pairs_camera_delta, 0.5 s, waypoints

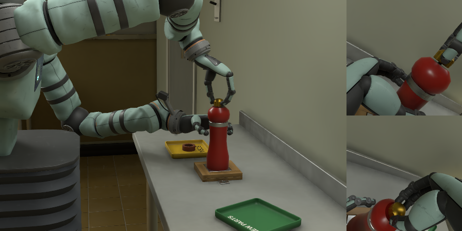R 111 -37 1203, 0 97 24, 88 12 -45, 17, tips 12 24 104, 20 53 105, 5 53 105. L 109 38 1228, 42 32 -85, -91 10 -41, 54, tips 13 -6 105, 20 -73 106, 5 -72 105. Base. Camera 428, 0 -97 -23

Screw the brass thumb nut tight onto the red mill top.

R: position x=+0 y=+0 z=+1 rotation rx=-0.9 ry=+26.9 rz=+6.5 grip=-15 thumb thumb_x=+3 thumb_y=+16 thumb_z=-5 index index_x=-1 index_y=-8 index_z=-2 middle middle_x=+0 middle_y=-7 middle_z=-2 | L: position x=+0 y=+0 z=+0 grip=+1 thumb thumb_x=+0 thumb_y=+0 thumb_z=+0 index index_x=+0 index_y=+0 index_z=+0 middle middle_x=+0 middle_y=+0 middle_z=+0 | base forward=+0 left=+0 turn_left=+0.0
